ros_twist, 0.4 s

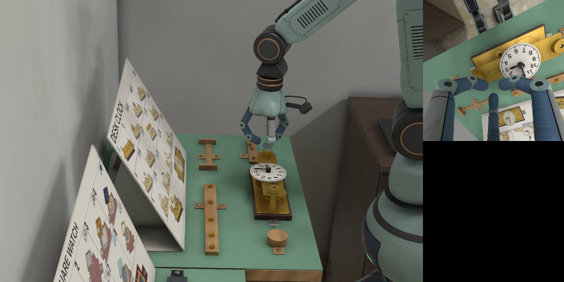R 291 -86 908, 0 1 -100, 80 60 1, 21, tips 0 -18 133, 16 9 133, -16 9 133. Base. Camera 470 1387 1687, -3 -89 -46, -100 2 4

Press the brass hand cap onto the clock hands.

twist: {linear: {x: 0.019, y: -0.227, z: -0.004}, angular: {x: -0.01, y: -0.01, z: 0.70}}
gripper: {position: 0.020}
thumb: {thumb_x: 0.000, thumb_y: 0.000, thumb_z: 0.000}
index: {index_x: 0.000, index_y: 0.000, index_z: 0.000}
middle: {middle_x: 0.000, middle_y: 0.000, middle_z: 0.000}
cmd_vel: {linear: {x: 0.000, y: 0.000}, angular: {z: 0.000}}
